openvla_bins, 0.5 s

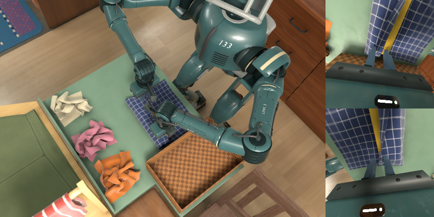R -73 -52 1303, -4 42 91, -80 53 -28, 22. L 5 97 1236, -4 41 91, 79 -54 28, 22. Base. Camera 1212, 4 -42 -91

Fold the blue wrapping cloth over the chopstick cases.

128 128 128 128 128 128 52 128 129 131 128 128 128 52 128 128 128
